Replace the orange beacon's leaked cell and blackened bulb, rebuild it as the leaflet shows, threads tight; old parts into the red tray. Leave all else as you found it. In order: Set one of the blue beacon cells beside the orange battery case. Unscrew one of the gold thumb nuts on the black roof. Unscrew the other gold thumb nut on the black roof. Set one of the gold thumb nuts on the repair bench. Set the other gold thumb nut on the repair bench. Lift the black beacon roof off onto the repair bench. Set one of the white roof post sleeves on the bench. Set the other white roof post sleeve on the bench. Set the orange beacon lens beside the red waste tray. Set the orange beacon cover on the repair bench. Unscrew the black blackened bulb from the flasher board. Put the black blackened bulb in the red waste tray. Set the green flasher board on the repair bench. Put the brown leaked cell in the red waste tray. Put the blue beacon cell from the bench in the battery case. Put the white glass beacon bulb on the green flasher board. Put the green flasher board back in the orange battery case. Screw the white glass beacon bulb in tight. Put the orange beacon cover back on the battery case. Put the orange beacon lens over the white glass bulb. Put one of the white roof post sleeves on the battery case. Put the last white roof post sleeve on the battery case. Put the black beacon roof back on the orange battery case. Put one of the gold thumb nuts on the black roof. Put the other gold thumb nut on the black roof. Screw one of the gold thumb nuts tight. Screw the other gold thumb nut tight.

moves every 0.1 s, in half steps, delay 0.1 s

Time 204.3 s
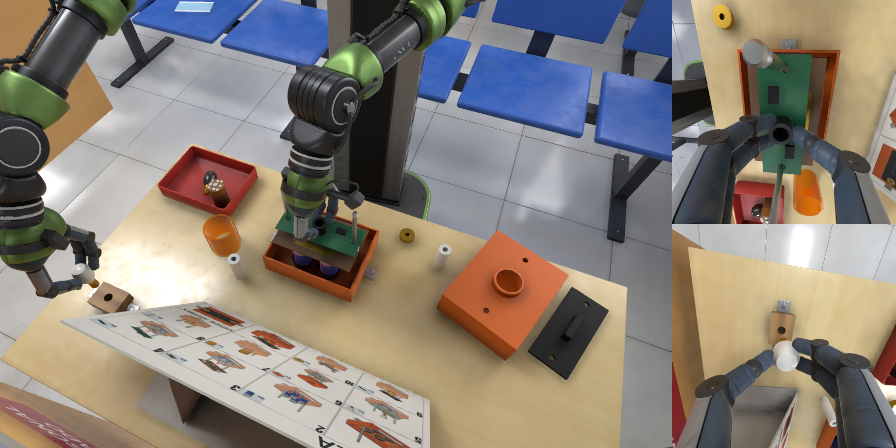C555 R398643324502600505512494599018t500482644i512517646m488517646e432549409 L491645348506600508454510412014t500516644i512483646m488486645e552573424

R596470528496428498500i500484493m500482492 Lt500501500i500499500m500499500
R623460535494404499500 L504494502500498500500t500502500i500497500m500497500
R643454541495388497500i500485494m500482493 L516478499498494499500t500503500i500497500m500497500
R654452542495378497500 L533462492498486499500t500509500i500492500m500491500
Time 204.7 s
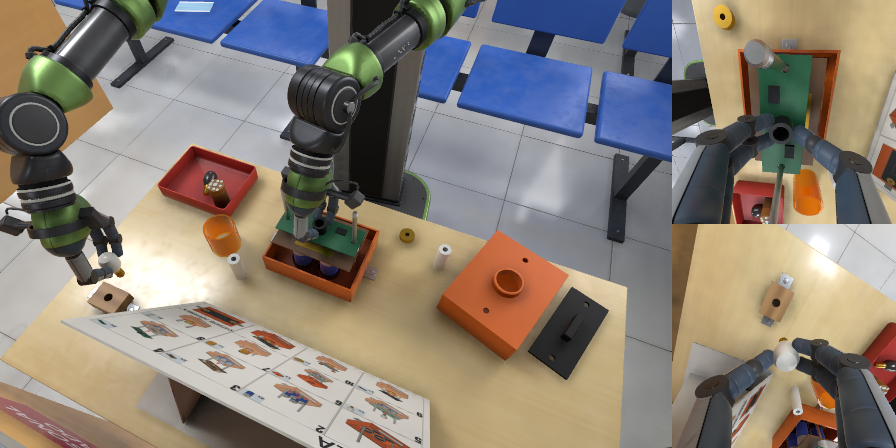C555 R417637329499600503462497592018t500482644i512517646m488517646e440560421 L492644348506600508456509411021t500519645i512479646m488482646e552573424

R658450542496374498500 L570466482496468500500t500519500i500483500m500481500
R660450543496372498500 L604484472496452500500t500521500i500483500m500478500
R660450543498372499500 L632502466494440499500t500515501m500485501
R660450543498372499500 L644508463494434499500
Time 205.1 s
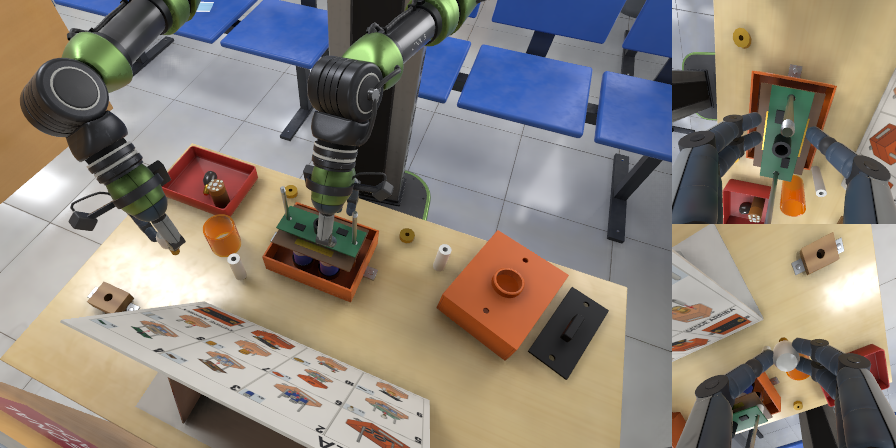C555 R442629336497600500411498545018t500482644i512517646m488518646e448565427 L508641343504600507480507402060t500539645i512463646m488462646e557574427

R660452543500374500500 L650510461494432499500
R660452543499374502500 L650510461494430499500
R657456544498374504500 L650512461494430499500i500499501
R655464543493376505500 L648512460494430499500
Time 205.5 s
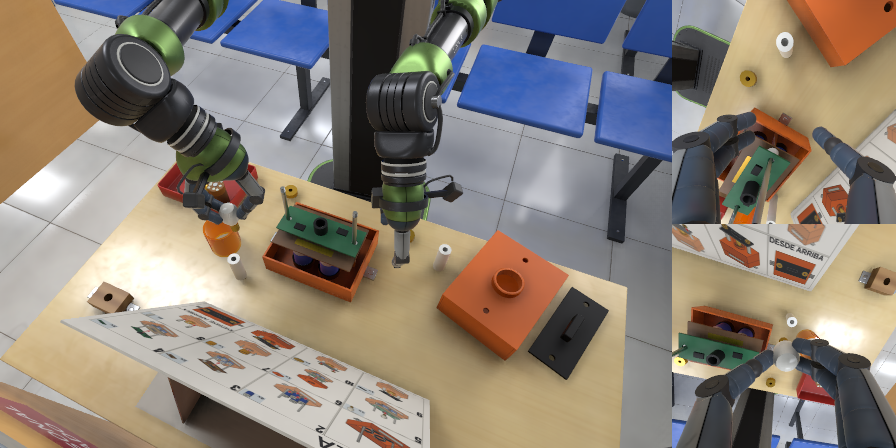C555 R465623341496600497401496485018t500482644i512517646m488518646e456566427 L529643337501600505514505401062t500541646i512462646m488461647e561575430

R647490541485382508500 L648512460494432499500
R635520539480392508500 L648512460494432499500
R606548534488414505500 L647510462496432500500
R573560524502440505500 L640510463496434498500
